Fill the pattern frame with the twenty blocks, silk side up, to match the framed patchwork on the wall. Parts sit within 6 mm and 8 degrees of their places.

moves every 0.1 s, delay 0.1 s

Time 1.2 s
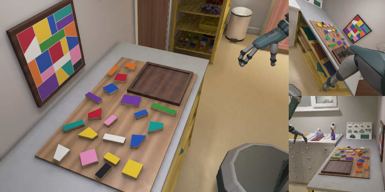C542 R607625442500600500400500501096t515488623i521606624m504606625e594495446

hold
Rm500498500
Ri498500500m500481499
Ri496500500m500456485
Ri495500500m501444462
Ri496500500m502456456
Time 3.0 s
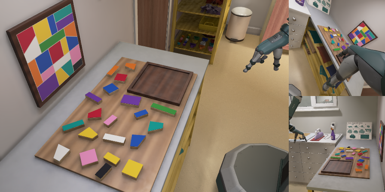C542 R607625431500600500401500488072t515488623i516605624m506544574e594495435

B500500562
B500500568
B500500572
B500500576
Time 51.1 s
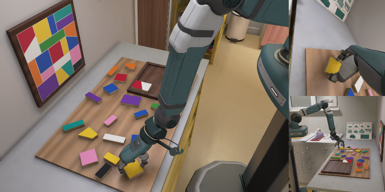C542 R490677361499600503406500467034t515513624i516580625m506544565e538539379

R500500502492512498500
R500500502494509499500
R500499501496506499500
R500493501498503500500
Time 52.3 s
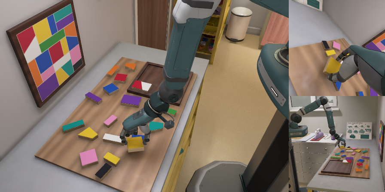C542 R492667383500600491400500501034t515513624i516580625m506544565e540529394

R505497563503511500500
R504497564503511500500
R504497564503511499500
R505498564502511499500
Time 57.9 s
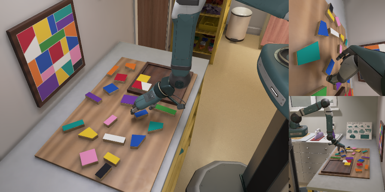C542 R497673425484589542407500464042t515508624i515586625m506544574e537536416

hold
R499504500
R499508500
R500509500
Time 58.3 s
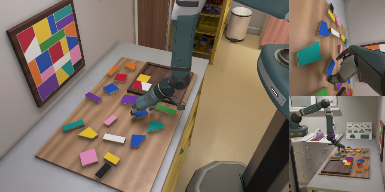C542 R497674425484589542407500464042t515508624i515586625m506544574e537537415

R500508500
R500505500
hold
hold
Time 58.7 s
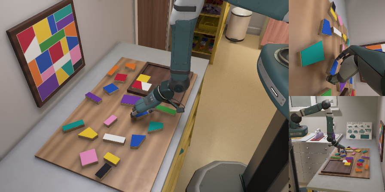C542 R497677425484589542407500464042t515508624i515586625m506544574e536540416

Rt500506500i500494500
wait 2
Rt500504500i500495500
Rt500501500i500498500
Rt500505500i500494500m500500498
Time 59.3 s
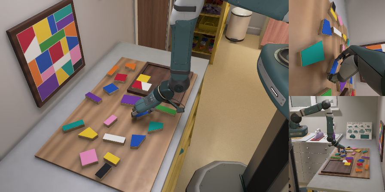C542 R497677425484589542407500464034t515513624i515580625m506544574e536540416

Rt501506500m500500497
Rt501507500i501493500
Ri501493499m500500497
Rm500500497
Rt500507499m500500497
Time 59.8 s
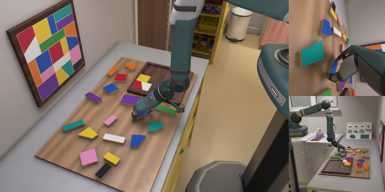C542 R497677425484589542407500464033t515513624i515579625m506544570e536540416

Rm500500497
R500500500498502499500
R500500501496504499500m500500497
R499500501494507498500
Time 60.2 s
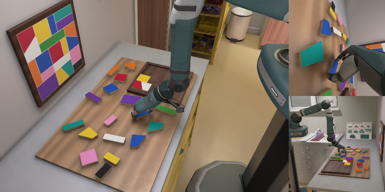C542 R497677425485590540406500466033t515513624i515579625m506544567e536540416

R498500501491510498500
R498500502490512498500
R499500502489513498500
R499500502489514498500
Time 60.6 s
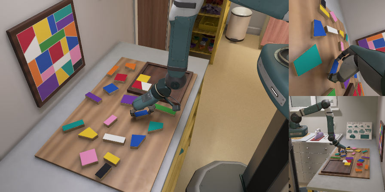C542 R496677425494595530402500481033t514513624i515579625m507544565e537538417

R499500503489514498500
R500500503490514499500
R500500502490514500500
R500500502490514501500
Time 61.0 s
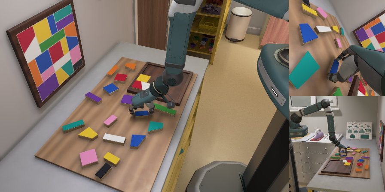C542 R497677425500599514400500502033t514513624i515579625m507544565e537537418

R500500502492512501500
R500500502494509501500t502507500m500501499
R500499502496506501500
R500495502498503500500
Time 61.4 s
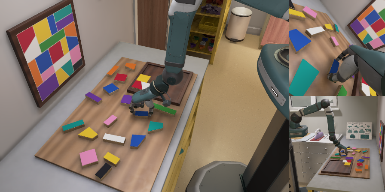C542 R496677425500600503402500518033t515513624i515579625m506544564e538537419

R500488503
R501480512501502500500
R503476525502503500500
R504480540503505499500
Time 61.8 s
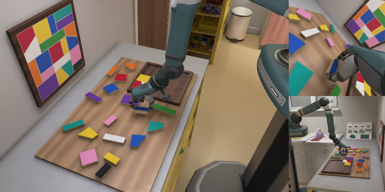C542 R497671429500600503402500522034t516513624i515579625m506545564e540533421

R505485552503507499500
R505490558504508499500
R505493560504507499500
R506497561504507498500
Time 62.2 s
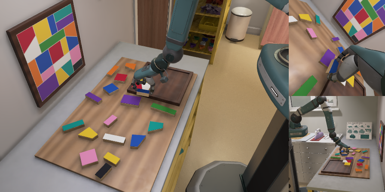C542 R498665451502600507405500531034t516513624i515579625m506545564e546527431

R506500561504506498500
R506503559504506499500
R507505556504505499500
R506506548503504499500
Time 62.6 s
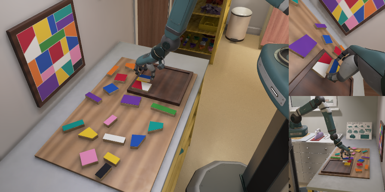C542 R500665477506599512408500540033t516513624i515579625m506545564e551530443

R505506537503503499500
R503505526
R502505516501501499500
R501503508
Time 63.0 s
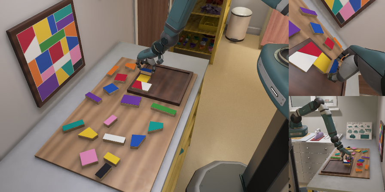C542 R502668491508599515410500544033t516513624i515579625m506545564e554535451

R501501502
hold
hold
R501501501501499500500t499507500
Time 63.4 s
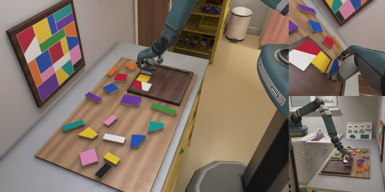C542 R502668492508598515410501544033t516513624i515579625m506545564e554536452

R501502502502498500500
R501505502503499502500
R501507500503500503500
R500509499
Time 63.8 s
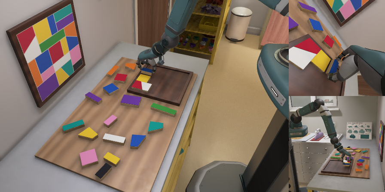C542 R502670493506598519410497543034t515513625i515579625m506545564e554537452

R498511499
R498509499
R499505500t500505499i500495500
R500502500t500502500i500498500
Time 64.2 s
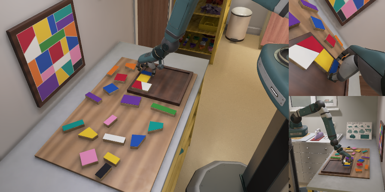C542 R502674493505598519410496542034t515513625i515579625m506545564e552541453

Rt500499500i500501500
R500500500500500500500t500497500i500503500
Rt500496500i500505500
Rt500496500
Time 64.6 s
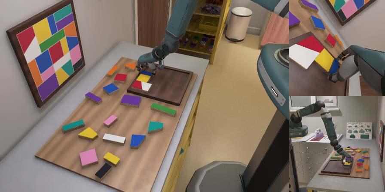C542 R502674493505598519410496542037t515511625i515582625m506545564e552541453

Rm500499503
Rt500499500m500499506
Rm500500506
Rm500500506
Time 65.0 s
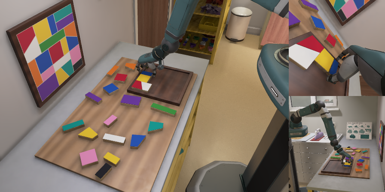C542 R502674493505598519410496542041t515508625i515585625m506544568e552541453

Rm500500505
hold
hold
R500495499
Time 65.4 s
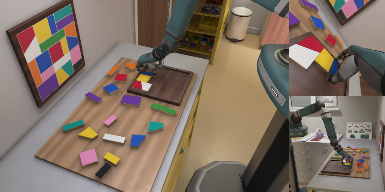C542 R502674493505598519410496542041t515508625i515585625m506544574e552541453

R501489501
R503488508501498498500
R506491515502497496500t500504500i500494500
R506497515502498496500t500510500i500487500
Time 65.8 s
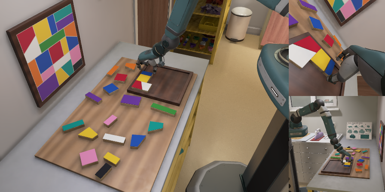C542 R503670495507598521409498541041t515508625i515585625m506544574e554538453

R505502511502498497500t500510500
Rt500510500i500488500
Rt500509500i500495500
Rt500505500i500498500
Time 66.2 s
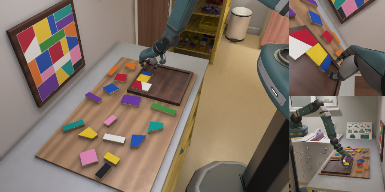C542 R504670499510597523408500539023t515519625i515571625m507544574e555538455

Rt501502499i501495499m500500499
Rt501503500i500498500m500500501
Rt500503499i500497499m499500500
Rt500507499i500496499m500500497
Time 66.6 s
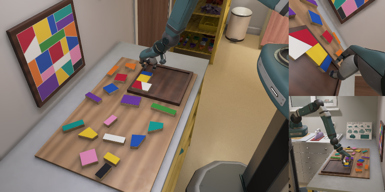C542 R504670499510597523408500539016t515524624i516567625m507544574e555538455

Rt500501500i500499500m499500500
Rt500504500i500497500m500500499
R500501500t500500501i500502500m500500502
R500505501t500499500i499502500
R500509501i499503501
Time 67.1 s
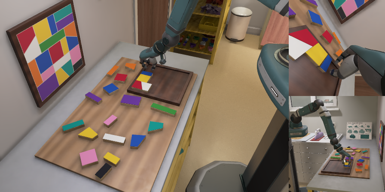C542 R504670499510597523408500539011t515528624i516565625m506543573e555538455

R500511500t500498500
R500510499
R500506499
R499502498
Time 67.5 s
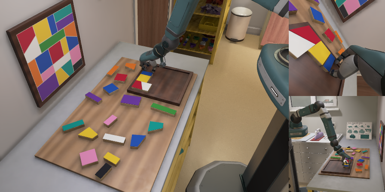C542 R505675499510597523408500539015t515526624i515568626m506544574e554542456

R499500497
R499500497500499500500
hold
hold
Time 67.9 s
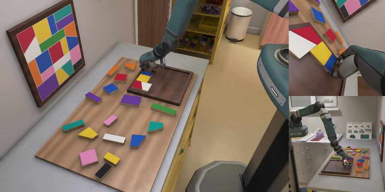C542 R504675498510597523408500538015t515526624i515568626m506544574e554543455

hold
R501498502
R501495503500501500500
R501486502
R499479499t500495500i500505500
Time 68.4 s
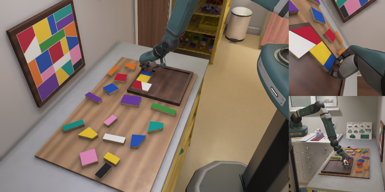C542 R504674499510597523408500539015t515526624i515568626m506544574e554542455

R490482489498499501500t500488500i500512500
R480490477497499502500t500488500
R470495465496498503500
R463496457495498504500
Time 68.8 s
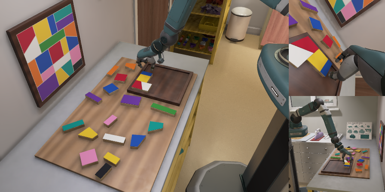C542 R500667494508597521407499538028t515517624i515578626m506544574e554536451

R460497453494498504500
R459499452493498504500
R458500451493498504500
R457500450493498504500
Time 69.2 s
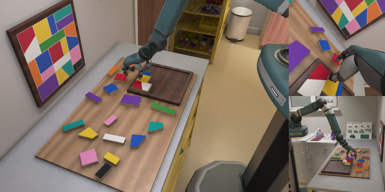C542 R484666474502599512406497535033t515514624i515580626m506544574e546536441

R457501450493499503500
R458502450492499503500
R458503450493499503500
R458503450493499503500
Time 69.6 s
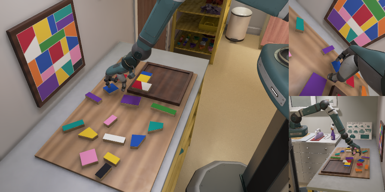C542 R465667453497600501406497533033t515513624i515580626m506544574e539541430

R458504451492500502500
R458505451492500502500
R459506452493500502500
R461507454493501502500
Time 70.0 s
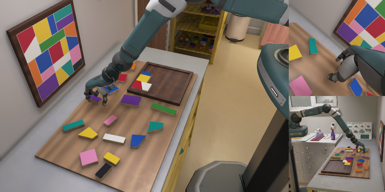C542 R447669431495599490406498533033t515513624i515580626m506544574e533550419

R466507460494501501500
R473506468495501501500
R481505478496501501500
R488505486
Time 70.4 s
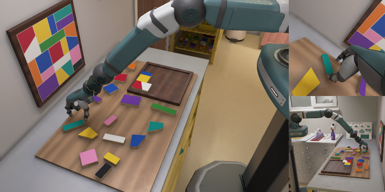C542 R432672413494598481406501534033t515513624i515580626m506544574e530563410

R495503493499500501500
hold
hold
hold
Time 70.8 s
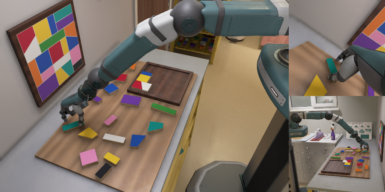C542 R429673409493598479406501535033t515513624i515580626m506544574e530567408

R499504501
R499508501t500502500i500499500
R500510501t500506500i500495500m500500499
R500508500t500501500i500499500m500500501
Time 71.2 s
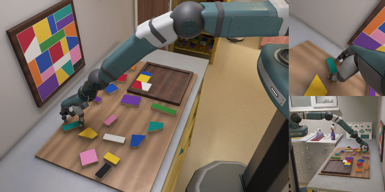C542 R429675409493598479406500535033t515514624i515580626m506544574e530569409

R500505500t500501500i500499500
Rt500499500m500500501
hold
R500500500t500504500i500494500
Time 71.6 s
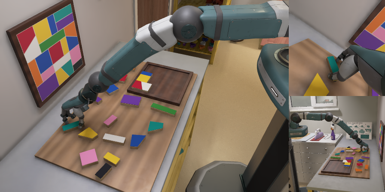C542 R429677409493598479406500535030t515516624i515578626m506544575e530571409

Rt500505500
Ri500494500
Rt500504500i500493500
Rt500504500i500493500
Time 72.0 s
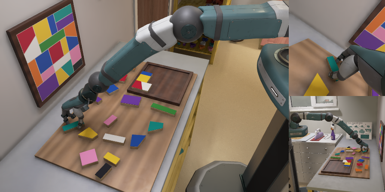C542 R429677409493598479406500535023t515520624i515573626m506543575e530571409

Rt500504500i500493500
Rt500501500i500497499
Rt500504499i501495498m500500499
Rt500506499i501494498m500500497
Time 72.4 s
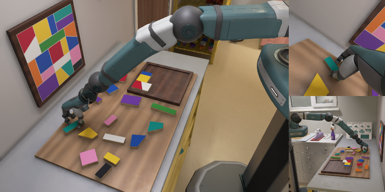C542 R429677409493598479406500535018t515522625i515567626m506544575e530571409

hold
Rt500505499i500496499m500500497
Rt500505499i500496499m500500497
Ri500495499m500500497
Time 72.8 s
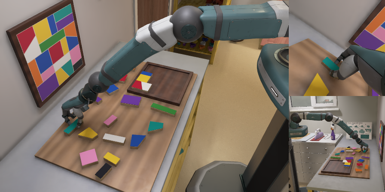C542 R429677409493598479406500535014t515525624i516564625m506544571e530571409

Rt501505499m500500497
R500500500501498500500m500500497
R500500500503496499500
R499500499506492498500m500500497
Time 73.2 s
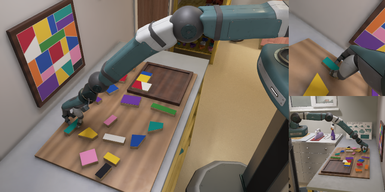C542 R429677409493598481406500533014t515525624i515564625m506544568e530571409

R499500498508489498500
R500500498509487498500
R500500498510486498500
R500500498511485498500
